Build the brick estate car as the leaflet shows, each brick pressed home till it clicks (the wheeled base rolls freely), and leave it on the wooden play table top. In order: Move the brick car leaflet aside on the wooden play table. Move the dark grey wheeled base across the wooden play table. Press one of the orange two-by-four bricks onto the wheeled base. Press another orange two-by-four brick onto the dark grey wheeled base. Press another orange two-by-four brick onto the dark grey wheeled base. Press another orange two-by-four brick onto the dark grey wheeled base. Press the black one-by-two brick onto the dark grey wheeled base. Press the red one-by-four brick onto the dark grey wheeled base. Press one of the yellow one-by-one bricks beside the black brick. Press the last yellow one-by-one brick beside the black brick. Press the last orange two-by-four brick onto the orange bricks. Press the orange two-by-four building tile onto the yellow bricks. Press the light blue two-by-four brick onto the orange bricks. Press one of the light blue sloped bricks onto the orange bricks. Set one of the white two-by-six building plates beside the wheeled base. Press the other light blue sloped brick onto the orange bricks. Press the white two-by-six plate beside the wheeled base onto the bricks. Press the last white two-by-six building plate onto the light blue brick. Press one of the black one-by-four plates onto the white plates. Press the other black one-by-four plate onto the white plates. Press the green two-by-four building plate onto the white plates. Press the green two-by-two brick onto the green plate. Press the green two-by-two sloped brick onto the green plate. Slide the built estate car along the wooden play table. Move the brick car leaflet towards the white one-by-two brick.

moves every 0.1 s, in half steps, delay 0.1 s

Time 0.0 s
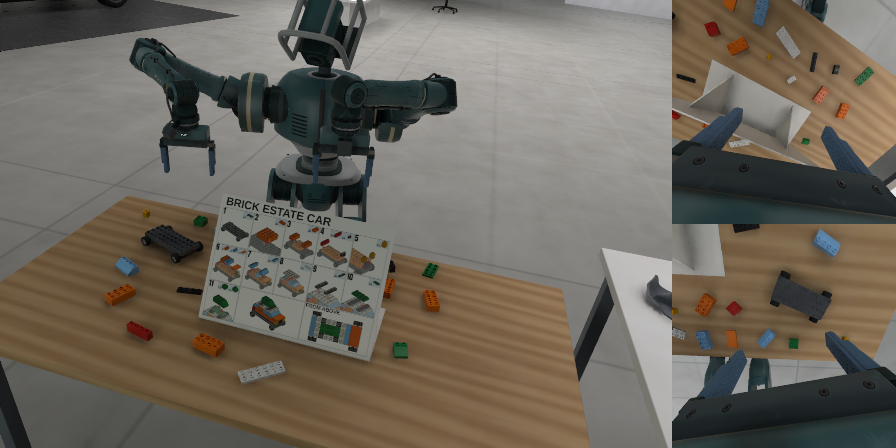C531 R412654562500600500400500501110e372592625 L514633519500600500600500500110e573589564

hold
L499500498500496500500
L498500494498488501500
L495498487496476502500
L491496478494462500500
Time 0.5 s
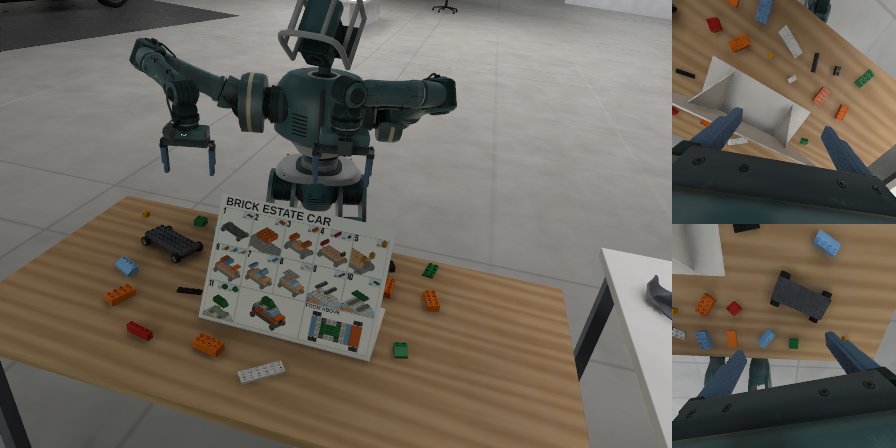C531 R412654562500600500400500501110e372592625 L513633517500600499600500509110e572588564

L488494471490446502500
L483494464489432505500
L482494458488424507500
L481494456487422510500
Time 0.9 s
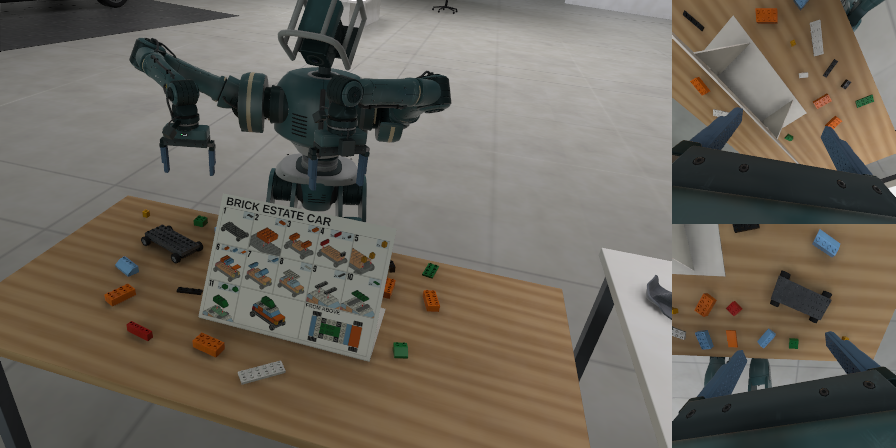C531 R412654562500600500400500501110e372592625 L510632510499600491585505553110e567587563

L482492458486422513500
L482492458487422514500e473490503
L481494456487422516500e468492502
L481494456488422518500
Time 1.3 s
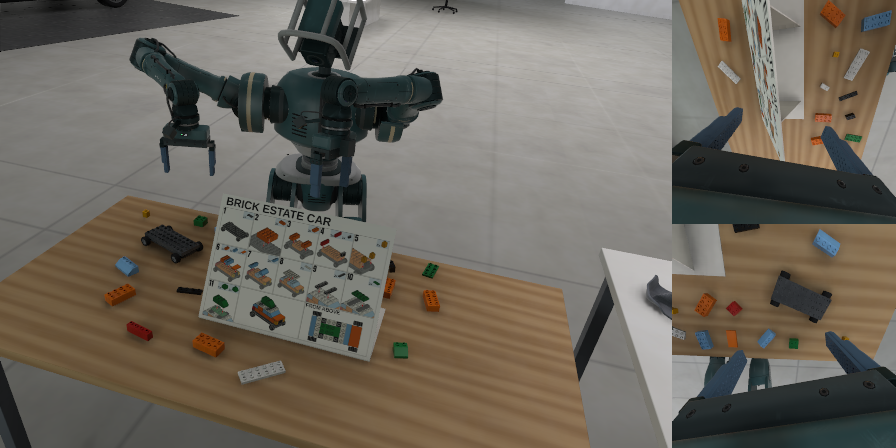C531 R412654562500600500400500501110e372592625 L506630501498598480542519589110e561586564

L481494456489422520500
L482492458490422522500
L482494458488424523500
L482494458489424524500
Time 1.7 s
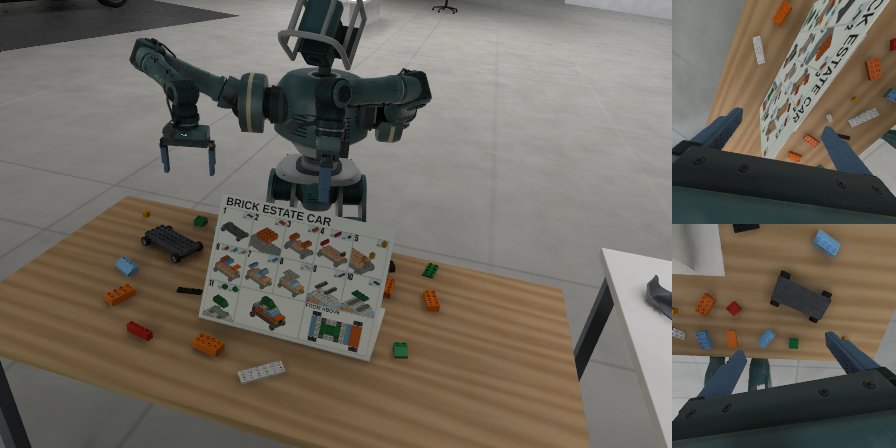C531 R412654562500600500400500501110e372592625 L503629491497596471484528594110e553587563

L484494461490432524500
L486494467491446521500
L491496478494462516500
L494498485496474510500
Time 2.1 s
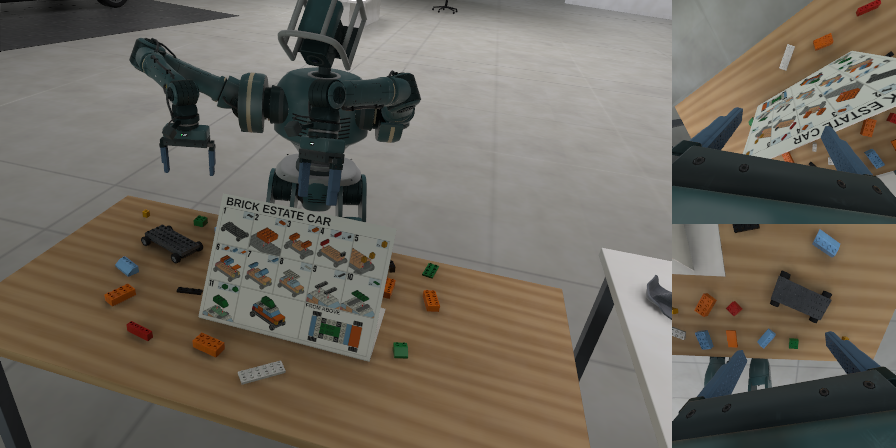C531 R412654562500600500400500501110e372592625 L500628485496593464443528577110e548588563

L497498493498486505500
L498500496499494503500
hold
hold
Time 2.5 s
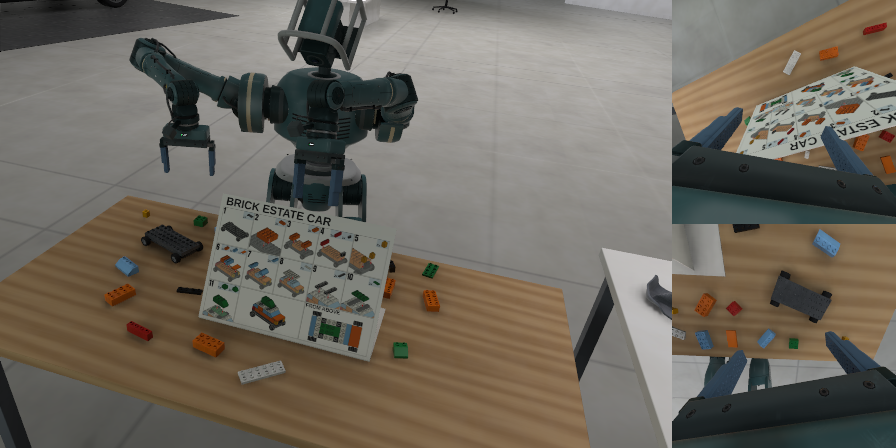C531 R412654562500600500400500501110e372592625 L499628483496593462437527573110e547589563

hold
L500496506500508500460
L499492513500518500460
L497492523497530503460
L494496533495542504460
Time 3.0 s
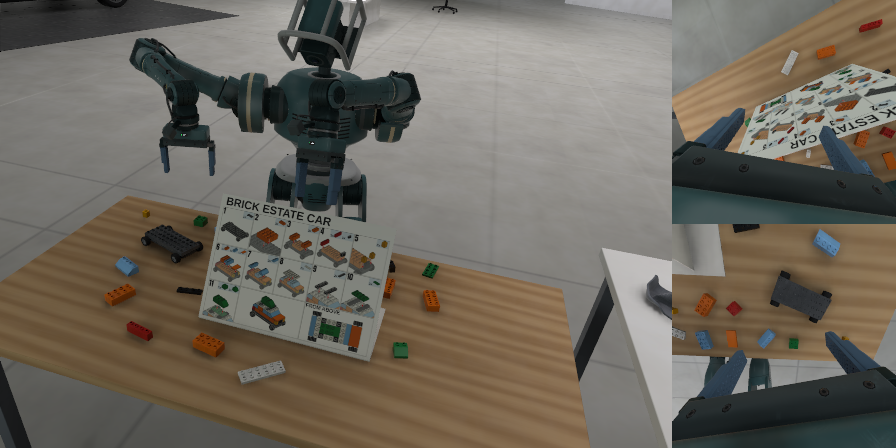C531 R412654562500600500400500501110e372592625 L499627485493592463444527578095e552587563

L493504544493558505460e584486508
L490514554488570507460
L491526560482574508467
L493534560479572507500
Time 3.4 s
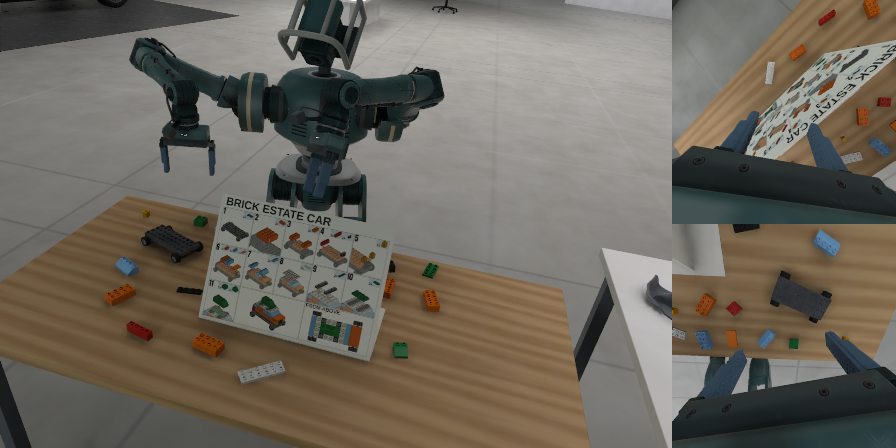C531 R412654562500600500400500501110e372592625 L497628495472589463481532593059e571586564

L491532551479562507500
L493528540481550506500
L495520528484536504500
L497514519491522504500
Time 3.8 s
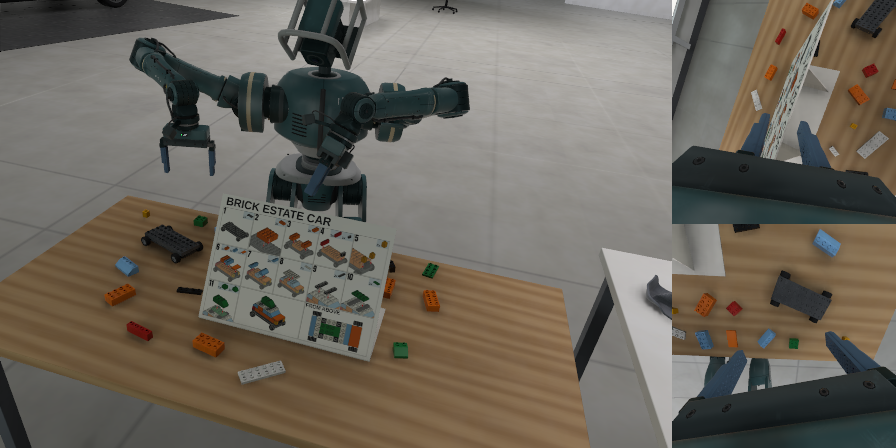C531 R412654562500600500400500501110e372592625 L496635505454582466518546587040e584593565

L498508512494512502500
hold
L501502502500502500500
hold
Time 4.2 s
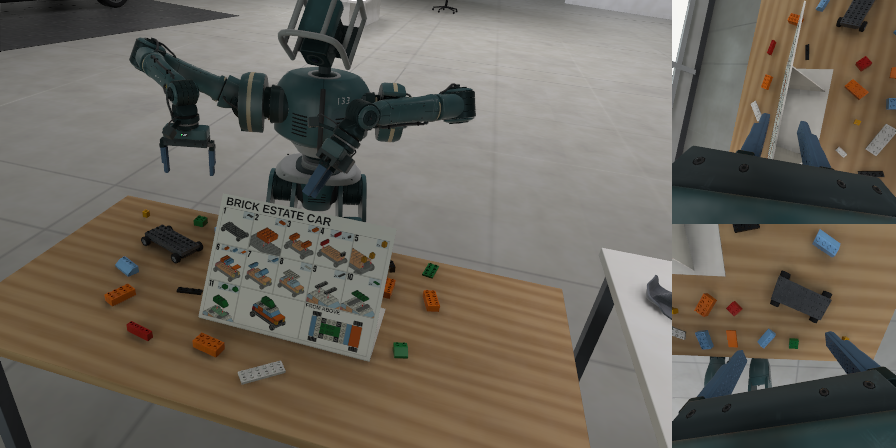C531 R412654562500600500400500501110e372592625 L495636507450580467525550583040e586594565

L500500500
hold
L499502498
L497512493
L496524486
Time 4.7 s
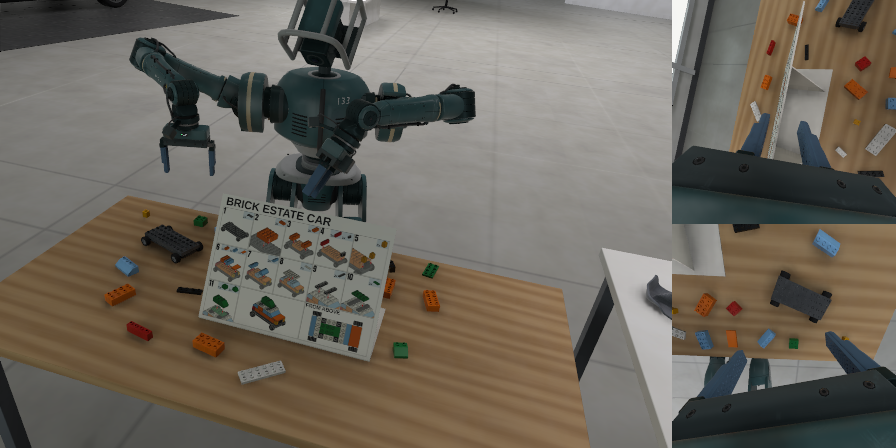C531 R412654562500600500400500501110e372592625 L495637507450580467525550583040e586595565

L493538479
L491548473
L492546475
L494534481500500500460e488512492
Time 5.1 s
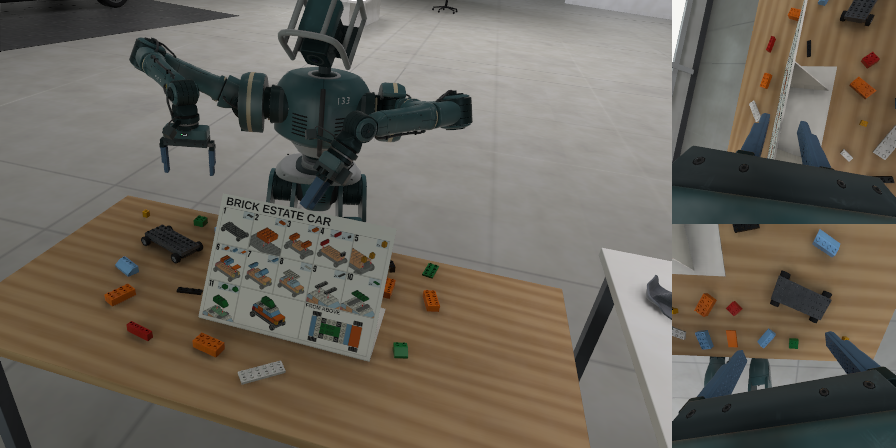C531 R412654562500600500400500501110e372592625 L494645502450580467525550583040e583600562

L497520488
L497510493
L498504496
L500502500
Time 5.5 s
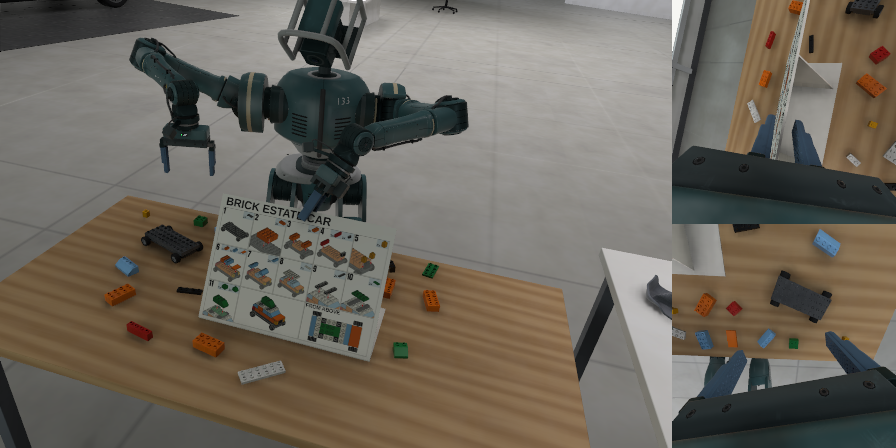C531 R412654562500600500400500501110e372592625 L493649500450580467525550583016e582601561

hold
hold
L500502500500500500500
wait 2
L500492500
L503480501
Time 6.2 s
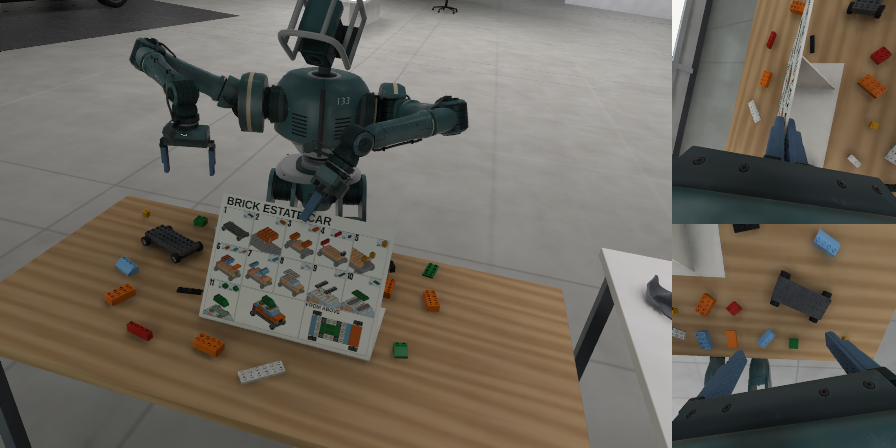C531 R412654562500600500400500501110e372592625 L493649500450580467524550583003e582601561

L508454499500498500500
L518434492498492501500
L553436482498480501500
L588450472497468499500
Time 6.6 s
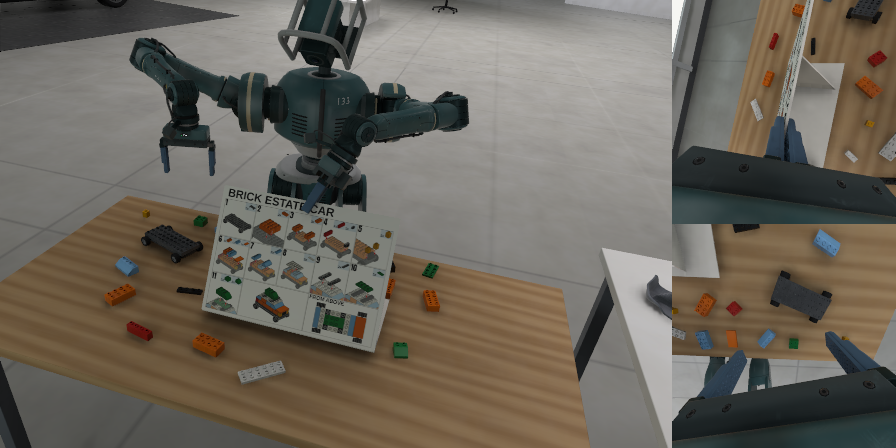C531 R412654562500600500400500501110e372592625 L496640499452581466521549585003e584596564

L615472464497458499500
L623490463498454501500e554482536
L628500464501454502500e550486535
L629498461500452500500e544492532
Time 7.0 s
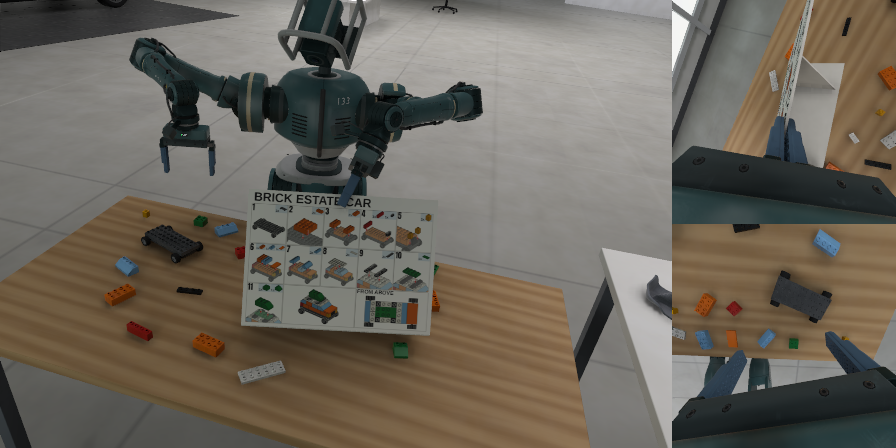C531 R412654562500600500400500501110e372592625 L521635492465580452494549587003e595592571

L629498461497452499500e538498528
L628500463498452501500e532500524
L628498463498454501500e526500520
L628498463500454500500
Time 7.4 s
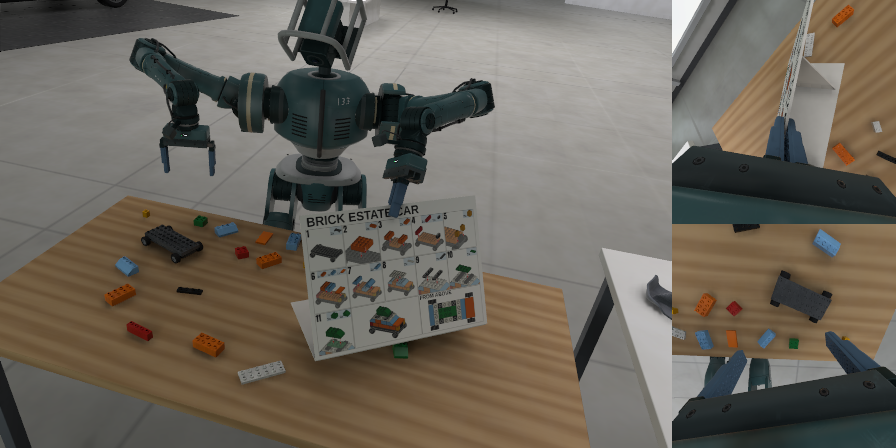C531 R412654562500600500400500501110e372592625 L548635484484581443464549579003e602592576

L629498465499452498500
L629498465499452498500
L629498465497454499500
L627500466498454501500
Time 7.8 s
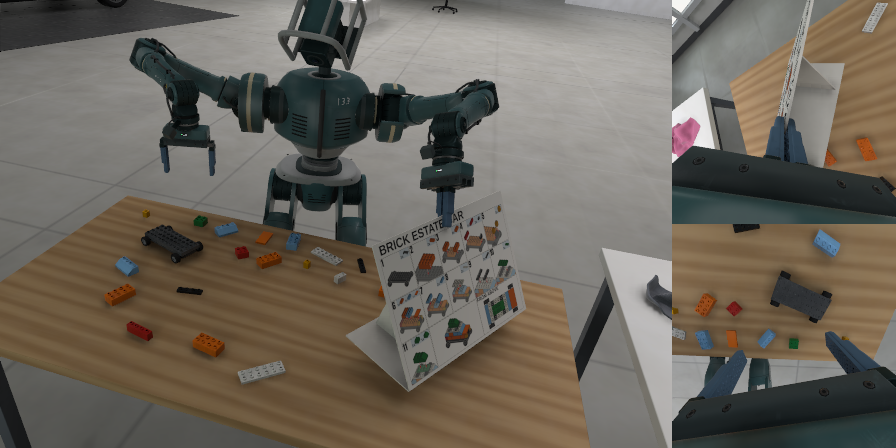C531 R412654562500600500400500501110e372592625 L576635476505581441439549562003e604593577

L627510466497452499500e489508485
L617522468497456499500e483510479
L583542476497468499500e488520481
L545560488499482498500
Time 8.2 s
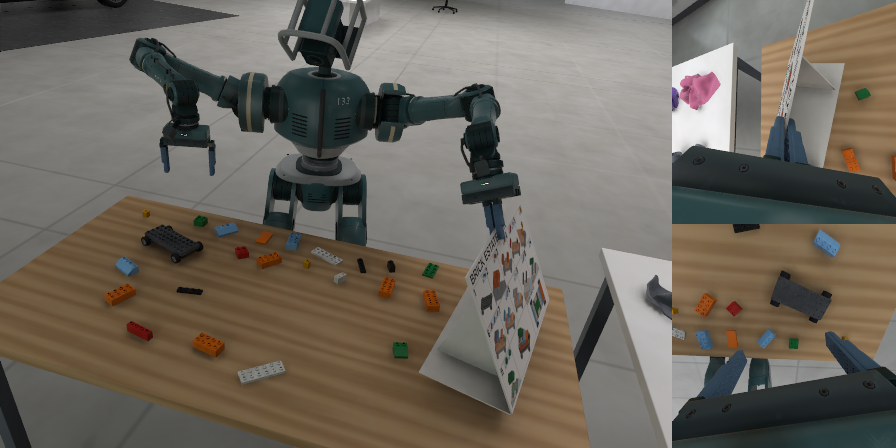C531 R412654562500600500400500501110e372592625 L602638470523580445422549538003e602596574

L517554495
L504536500
L498520501
L498510501
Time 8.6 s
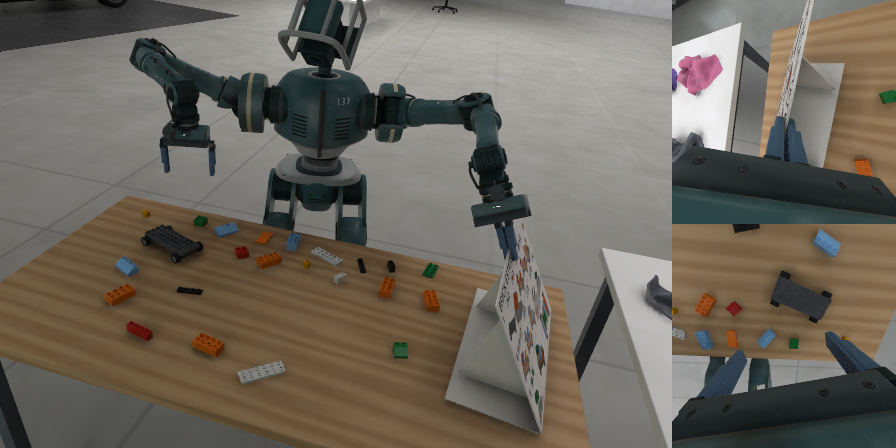C531 R412654562500600500400500501110e372592625 L606649469527580446420550534003e602600573

hold
hold
L500500500500500500500
hold
hold
hold
L500498500
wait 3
L500498500500500500513
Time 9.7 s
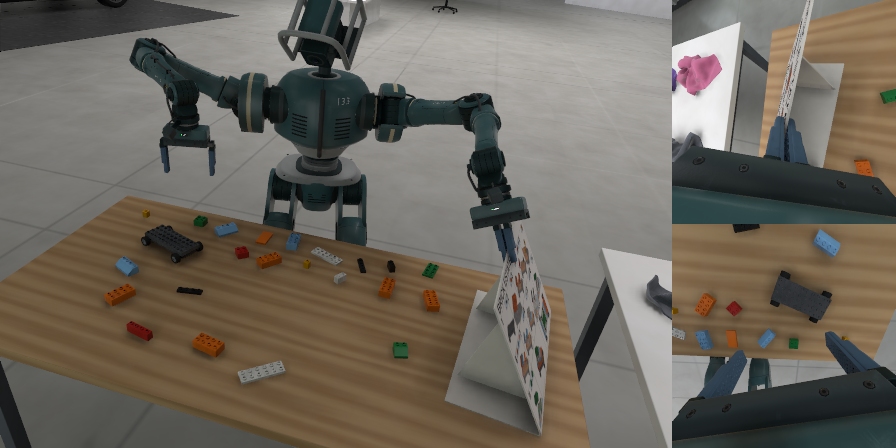C531 R412654562500600500400500501110e372592625 L605649469527580446421550534003e602600573

L500500500
hold
hold
L500502500500500500524
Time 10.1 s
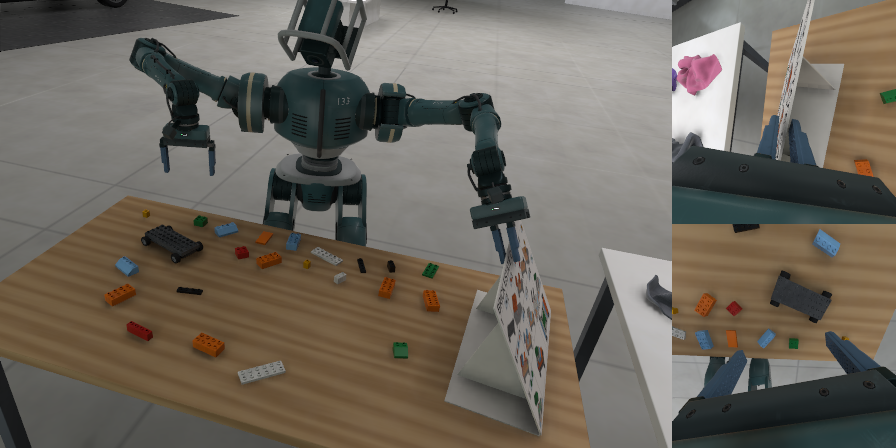C531 R412654562500600500400500501110e372592625 L605649469527580446421550534016e602600573

L494494502
L487480505
L479462511
L471448514
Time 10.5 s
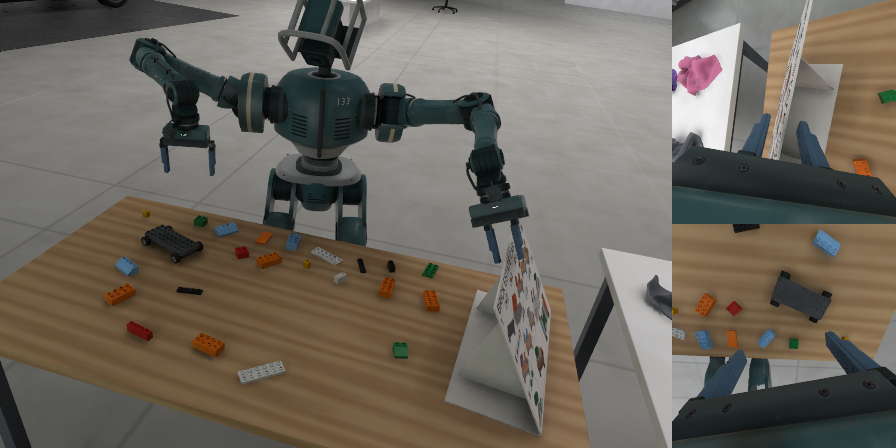C531 R412654562500600500400500501110e372592625 L604646469527580446421550534040e602598573

L472450512
L480462509
L489480505
hold
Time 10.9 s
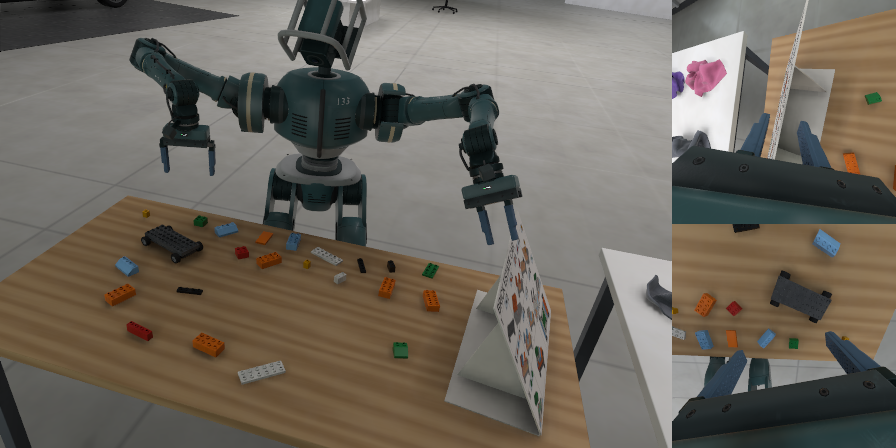C531 R412654562500600500400500501110e372592625 L599637472527580446421550534040e601594575

hold
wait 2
R498500501
R494502502
R490504502499500498500e496506510
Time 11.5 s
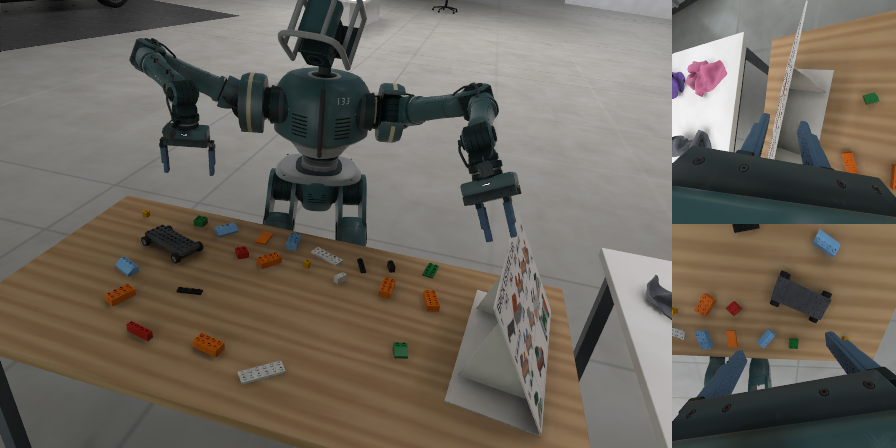C531 R412654562500600500400500502110e372592626 L598637472527580446421550534040e601594575

R486504504e495506515
R483506505499500498500e494510518
R481508506499500498500e493516518
R481510506498500496500e491518521
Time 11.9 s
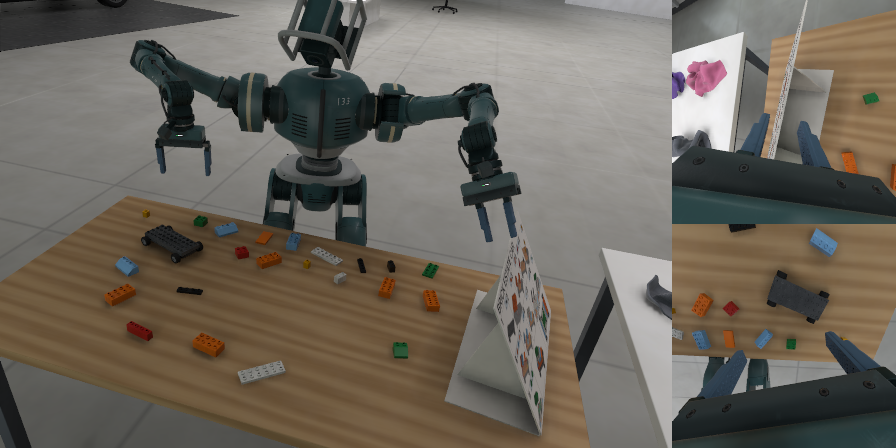C531 R409655563502600499400502501110e371595629 L598637472527580446421550534040e601594575

R482512508498500496500e490520524
R482516508498498494500e490528522
R482520508498496494500e490530522
R485522506498494494500e491532519
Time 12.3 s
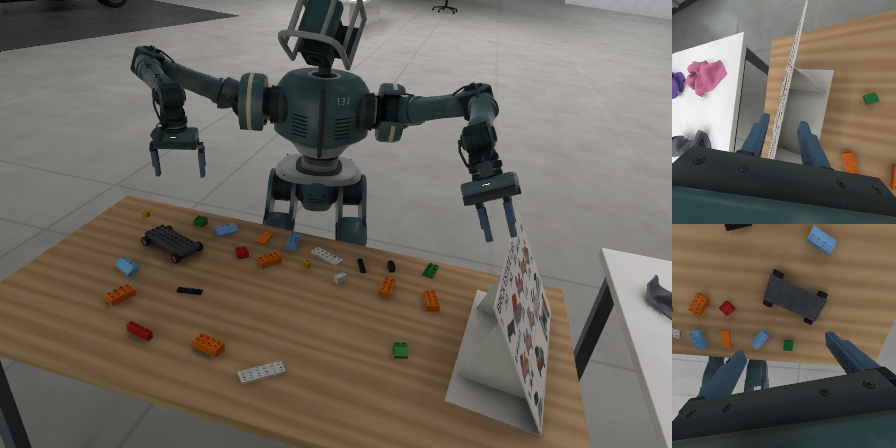C531 R405659565506600497400506500110e368600634 L598637472527580446421550534040e601594575

R490524507498492494500e491536515
R493526505499490492500e490540513
R499528503499488492500e492540506
R504530500499486492500e492544501
